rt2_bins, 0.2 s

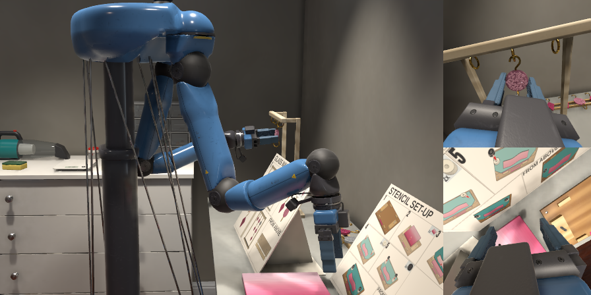R 342 -603 119, 9 -14 -98, -59 -80 6, 94. L 491 205 294, 97 -21 9, -17 -91 -37, 47. Base. Camera -161 -1542 554, 24 96 -16, 97 -24 1

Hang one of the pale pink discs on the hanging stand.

0 128 128 128 128 128 128 0 128 126 127 117 129 128 144 128 128 128
